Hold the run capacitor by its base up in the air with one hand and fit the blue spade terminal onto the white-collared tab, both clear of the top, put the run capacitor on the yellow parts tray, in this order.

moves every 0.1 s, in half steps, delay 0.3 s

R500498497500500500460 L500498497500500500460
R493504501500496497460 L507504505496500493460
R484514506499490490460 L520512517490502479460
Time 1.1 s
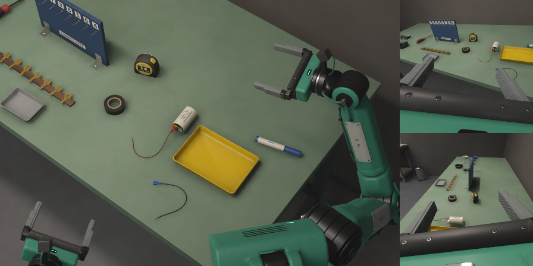C557 R545819510414516548545483588110e624890450 L431831414514522596593532480110e418896308

R472528513500482482479 L534522534482504466460
R460542521499474477500 L546532552472504453462
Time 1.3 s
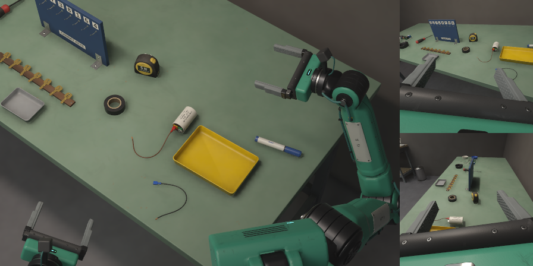C557 R545819511413517547544483588083e624890451 L431832414514523596593529479083e419896309

R454548526501470476500 L553536560464500447500
R454548526501468476500 L556538560459498448500e518492590
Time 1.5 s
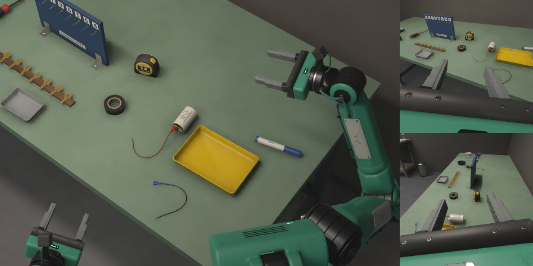C557 R542822512412523541537480591064e626887453 L435834418519528594596516476044e419896314

R454546523501466476500 L556538558456494453500e522490589
R455546522501466476500 L555540556453492456500e522484586
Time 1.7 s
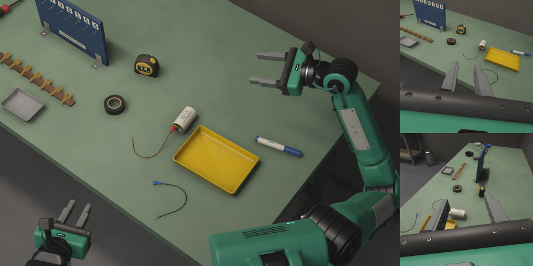C557 R535830517410533528521477595062e627883456 L442840427527538588596487476026e421895323

R455546522499466477500 L556540558451488460500e522480586
R457544523499466480500 L553540557449482464500e526476588
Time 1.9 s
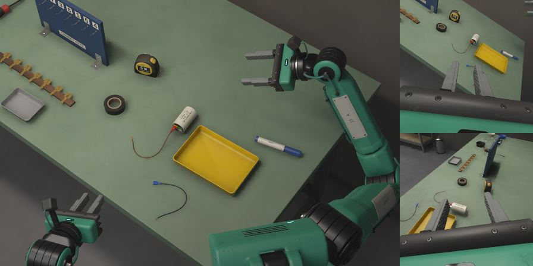C557 R531834519410540519510476597062e628876461 L447843432531545583594471481026e423894333

R457544523499466480500 L553538557446478470500e529470588
R458544525499464480500 L553540557445474475500e525460583
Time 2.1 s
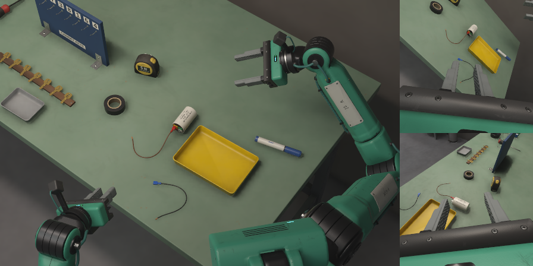C557 R526839522412548507495476597062e627869467 L453848439536555575588454492026e426892342

R460544523499464483500 L553538557445470481500e504442570
R458542525500464484500 L549538555446466485500e489426564
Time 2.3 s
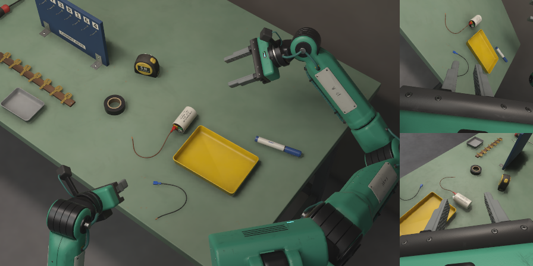C557 R521844525416554495480478595062e625862472 L459853446537566565582444510026e429889352

R457544523500464484500 L546538552448462491500e491422565
R457544520497464484500 L545538551451460497500e497414565
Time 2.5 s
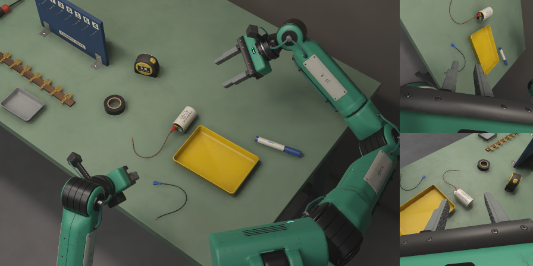C557 R515851529423561480462481591062e619858478 L467858454535578551574443537026e430883360

R462548514496462485500 L541540546453456503500e500406562
R464552507497462487500 L535544539457454507500e508406559
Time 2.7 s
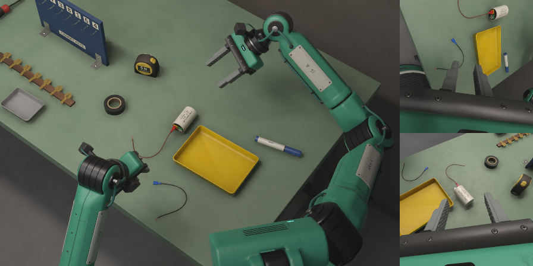C557 R512855531429564472452484586062e608859483 L471862459531585543568449553026e429874367

R469558497495462488500e414482522 L527552529458452512500e515410555
R475562489495462488500e432472518 L519558520460452515500e525416552
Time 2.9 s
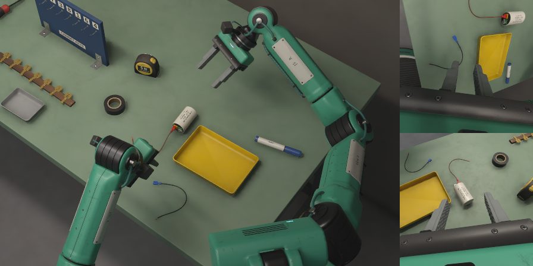C557 R508861533437567460439489578062e596859487 L475867464524592531558461572026e429864374

R484556484495468491500e446476514 L512558511467454517500e526430543
R489546481496476493500e462486508 L503550500474462516500e527452532
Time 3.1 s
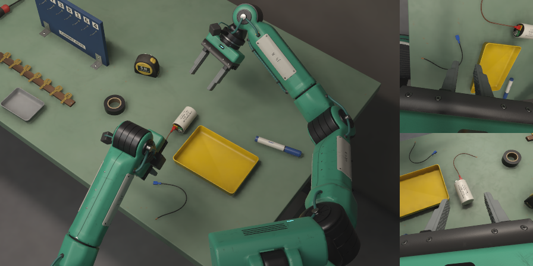C557 R504868533447569450427493568062e587857489 L478873468515597518545477586026e431854380

R495534481498486494500e477494504 L498540494483474511500e522482520
R496524485 L499534496
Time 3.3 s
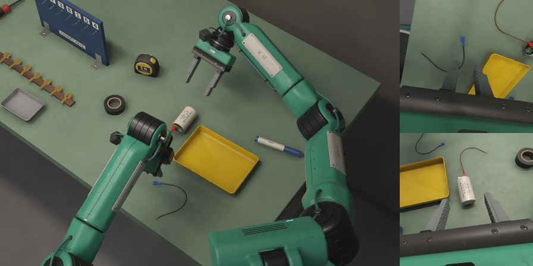C557 R502875532457569442418498558062e581855491 L480880470506600507529491595026e434846385

R498514491 L502524496
L500508497500500500500
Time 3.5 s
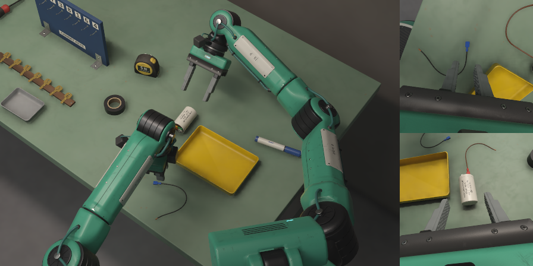C557 R501879530462569439415500553062e579854491 L479884470500600500519500598026e436844387

L500498497
hold
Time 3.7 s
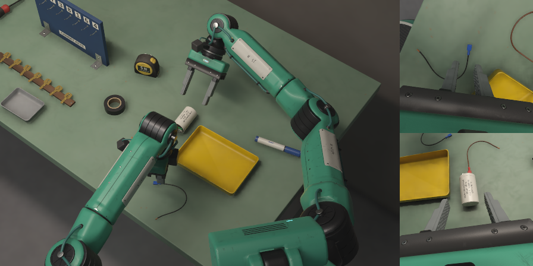C557 R500881530463569439415500552062e579855491 L479888469500600500518500598026e437845387

hold
R499498496
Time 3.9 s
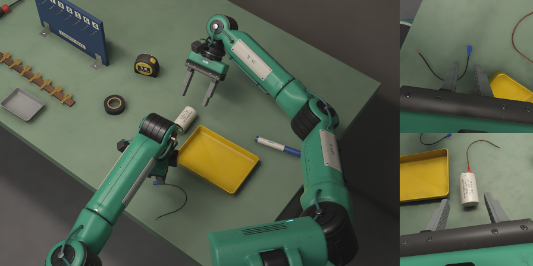C557 R501881530462570439415500553062e580855491 L479888469500600500518500598026e437845387

hold
R499496493 L501496494
hold
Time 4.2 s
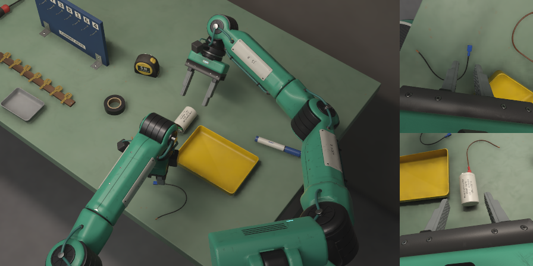C557 R500881530462570439415500553062e580855491 L479888469500600500518500598026e437845387

hold
hold
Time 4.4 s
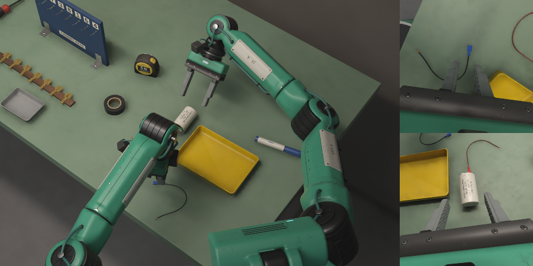C557 R500881529462570439415500553062e580855491 L479888469500600500518500598026e437845387

R495520491500500500492 L498524501500494500494
R488544486 L495548504500490500500
R485552482 L495548504500492500500
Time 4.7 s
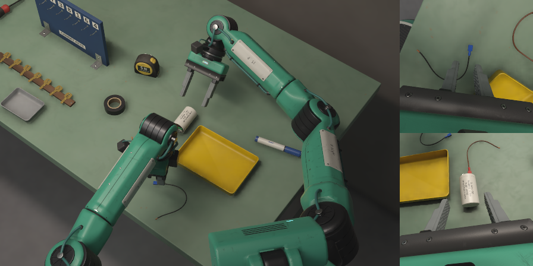C557 R500881529462570439415500553062e580855491 L479887469500600500518500598026e436845387

R485548479501502502500 L495532504
R489534478 L500514500503498500500
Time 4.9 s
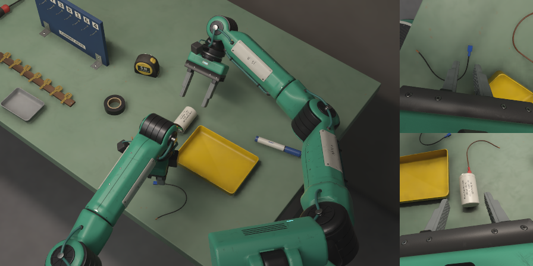C557 R499884528462570439415500553054e580857490 L479891470500600500515500599020e437848387

R493518480 L502502496
R495506488 L499498496
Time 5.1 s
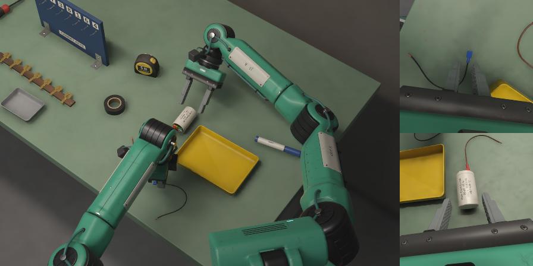C557 R497890527462569439415500553054e580860489 L478896470500600499512501599020e438849387

hold
hold
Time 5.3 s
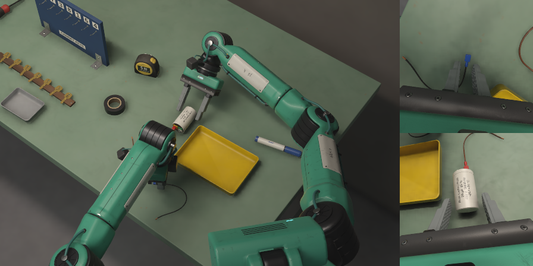C557 R496894525461570439415500553054e581861489 L478898471500600500512500599020e438850386

hold
hold
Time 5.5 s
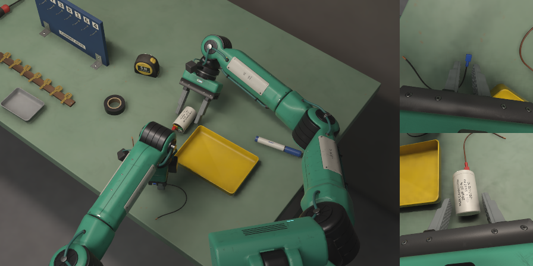C557 R496895524461570439415500553054e581861489 L478898470500600501512499599020e438850386

hold
hold
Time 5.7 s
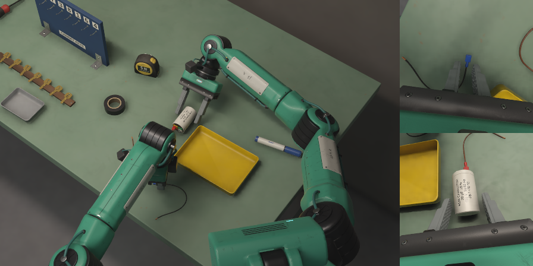C557 R496895524461570439415500553054e581861489 L478898471500600501512500599020e438850386

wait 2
L500500497
L500502497
L500502497498502501500
L500502497
L500502497500500500500
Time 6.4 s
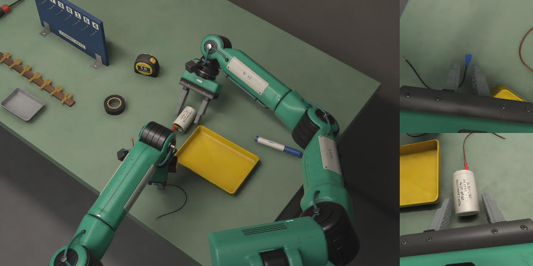C557 R496895524461570439415500553054e581861489 L478898471500600500512500599020e438850386

L500504497
L500498497
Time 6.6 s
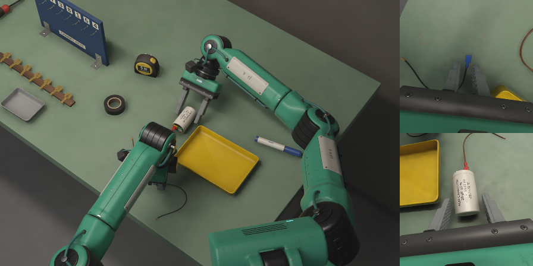C557 R496895524461570439415500553054e581861489 L478898471499600500513500599020e438850387

hold
hold
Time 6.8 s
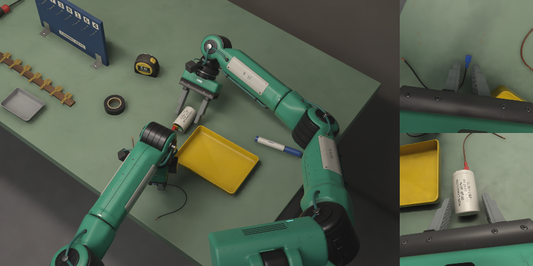C557 R496895524461570439415500553054e581861489 L478899471499600500512500599020e438850387

hold
hold
hold
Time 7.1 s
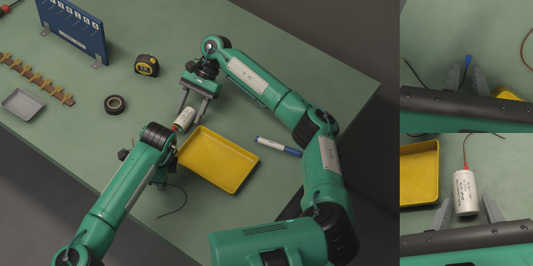C557 R496895524461570439415500553054e581861489 L478899471499600500512500599020e438850387

R500498497500500500460 L500498497500500500480
R500498497500500500460
R500496497500500500460
R500496497500500500490
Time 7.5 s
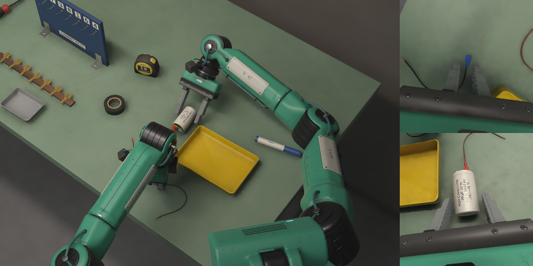C557 R496895524461569439415500553048e581861489 L478899470499600500512500599006e438850387

R500496497500500500490
R500496497500500500490
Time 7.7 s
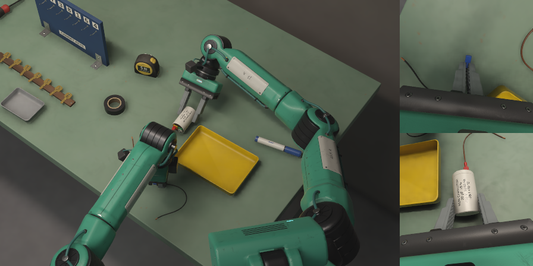C557 R496895524462569439415500553039e580861489 L478899471499600500512501599004e438850387

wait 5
R502474496 L499476493
R501448494499502498500 L500454487502502499500
R498428491484518487500 L502438483508516501500
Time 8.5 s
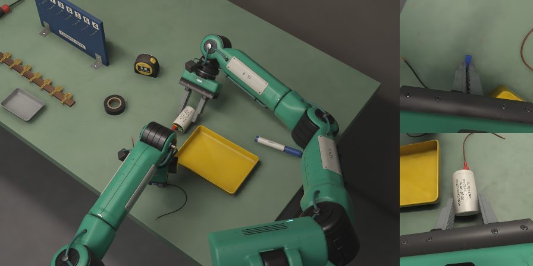C557 R496895524462569439415500553039e580861489 L478899471499600500512500599004e438850387

R495418488468532474500 L500432482515534503500
R492416478462538470500 L496432485521546506500
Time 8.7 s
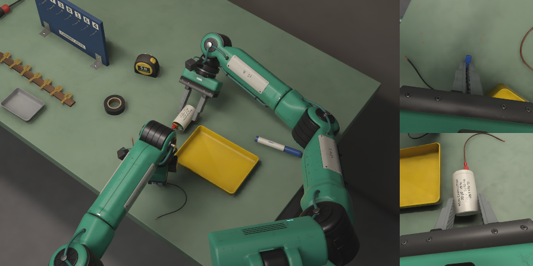C557 R496889524462569439416501554039e581860489 L478894470500600500513500599004e437848386

R486420468459538469500 L493438485525550508500
R483428457457536468500 L490442482525550511500
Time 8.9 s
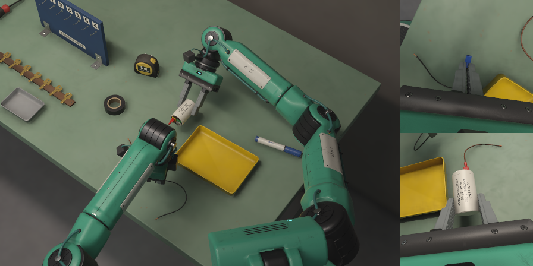C557 R495881523460566436424515563039e580857490 L478887468499600506525495597004e433845384

R478436448458534465500 L485444482523552512500
R473444439458530465500 L481448480523552515500
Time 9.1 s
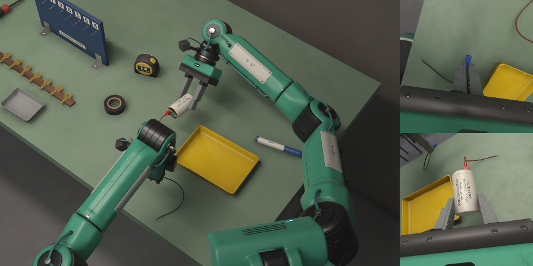C557 R494872520458560432436534569039e581856491 L478880467498599515544487589004e428842382

R469452435456530463500 L476448478523550518500
R469456432455528462500 L471450475524550519500
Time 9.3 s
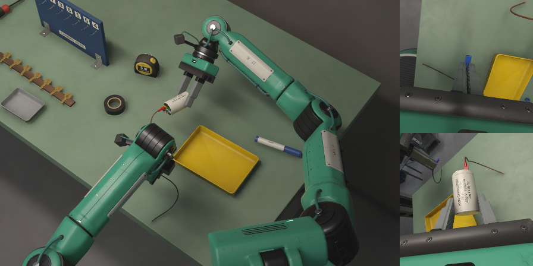C557 R491864513456553427455557569039e582855491 L475872465497596527565481573004e423839378

R469458432458526462500 L470454473524548522500
R469460432457524461500 L466458471523546525500
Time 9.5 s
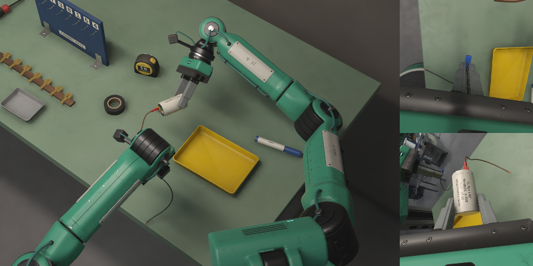C557 R488860507455548425468570564039e582856491 L473868463497594534576481562004e417836374

R469458432455524459500 L463460471523546528500
R469458432455522459500 L461462472523544530500
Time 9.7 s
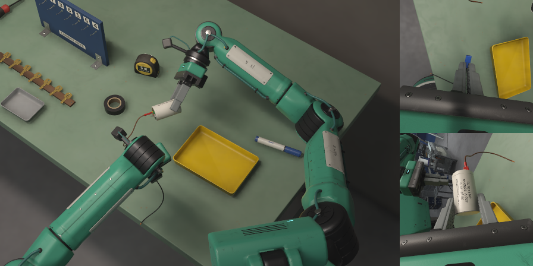C557 R484856500454542422484583554039e583856490 L470863460496590543588483545004e412833368

R469460432455518459500 L463462471523544533500
R469460432455516459500 L463460471523542533500
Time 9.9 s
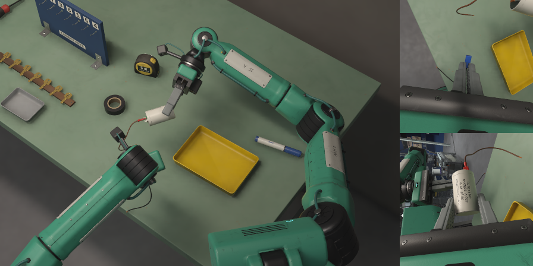C557 R480851493452535419502592539039e583856490 L466859457495586552596489527004e407831362

R469458432454514458500 L461460472521540535500
R469458432454512458500 L463460471521538537500
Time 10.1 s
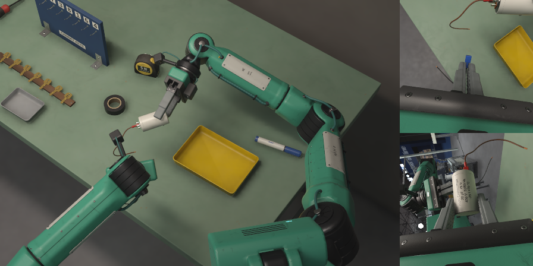C557 R477847486452528417519596522039e583857490 L461855455494580560600500509004e402829355

R470460436457510458500 L463460471522536539500
R474464444461506462500 L461460472523536540500
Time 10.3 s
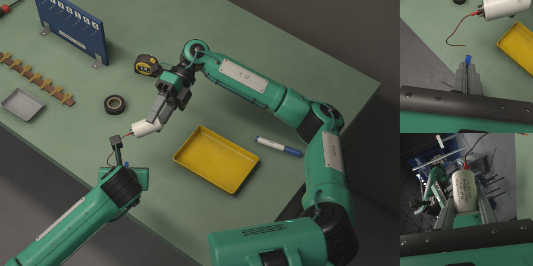C557 R473843478451521415536593503039e583857490 L457850452494574567599514494004e398827348

R479470453467504470500 L460462477522534542500
R485478463476504478500 L462472498522532545500
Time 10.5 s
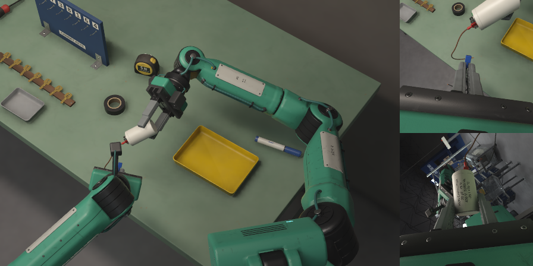C557 R470838472451515414550585486039e582856490 L453846449493567574594529482004e395825340

R491484476486502486500 L470486520520528543500e492498475
R497492490494500492500 L487502534515518534500e500504503
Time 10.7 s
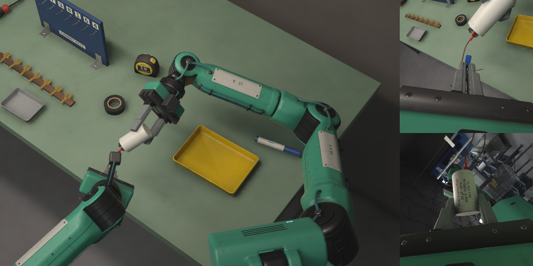C557 R467835466451509413559576474039e580856490 L448842446493559580585546473004e392823333

R499498496497500497500 L501516541510510521500e506512526
L508518538505504509500
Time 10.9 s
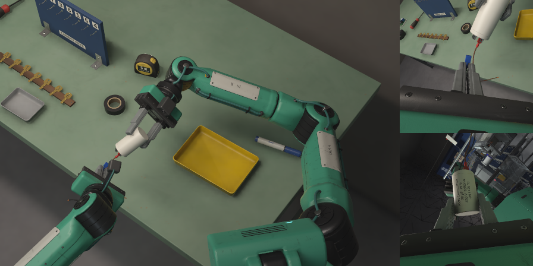C557 R466833464450507413563571469039e580856490 L445840449493552585573561469004e391823330

L507512528
L506506510
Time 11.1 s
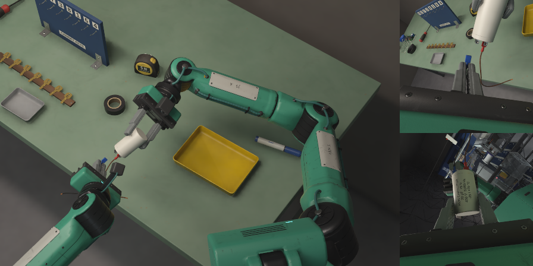C557 R465834464450506413564570468039e580856491 L444842453492548587566568468004e392824332

hold
hold
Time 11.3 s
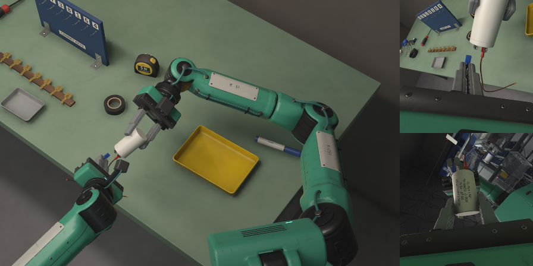C557 R465833464450506413564570468039e580857491 L445844457492547588565569468004e393825335

hold
hold
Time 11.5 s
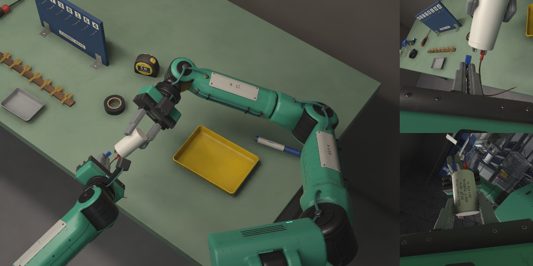C557 R466833464450506413564570468039e580857491 L446844457492547588565569469004e393826336

hold
L500498497
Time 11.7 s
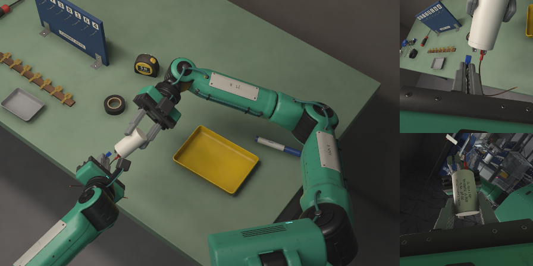C557 R466833464450506413564570468039e580857491 L445844457492547588565569469004e393826336

R502498496
hold
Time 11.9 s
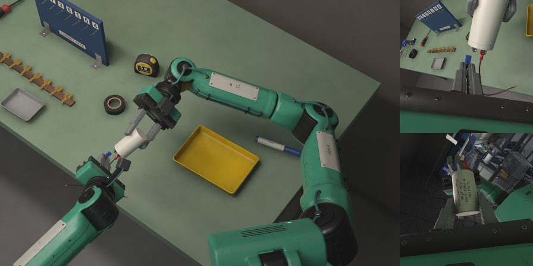C557 R466833464450506413564570468039e580857491 L445844457492547588565569469004e393826336

hold
hold
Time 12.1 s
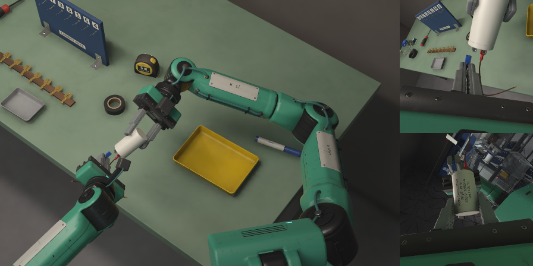C557 R466834464450506413564570468039e580857491 L445844457492547588565569469004e393826336

hold
L507500496503502500500
